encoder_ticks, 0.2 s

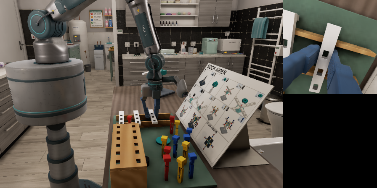R joints 43 57 105 0 18 69, 410 -352 37, 0 0 -100, 93 -36 0, 21. Torso joints 337. Base. Camera -20 -1060 413, 43 85 -31, 89 -46 -1
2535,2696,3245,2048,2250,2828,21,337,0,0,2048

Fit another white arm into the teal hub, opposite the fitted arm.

2536,2667,3257,2048,2266,2827,0,338,0,0,2048
